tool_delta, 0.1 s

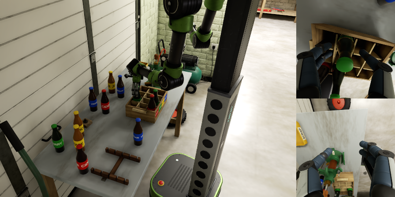R 260 797 1898, 0 100 0, 95 0 -32, 68, tips 0 -43 145, 12 42 147, -12 42 147. L -57 891 1393, -1 100 -1, 22 2 98, 68, tips 0 43 146, 12 -42 147, -12 -42 147. Base. Camera 1040, 1 56 83, 100 -2 0

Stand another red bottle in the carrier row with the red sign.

R500500500500500500501t500500500i500500500m500500500 L507495458500500501501t500500500i500500500m500500500 B500500500
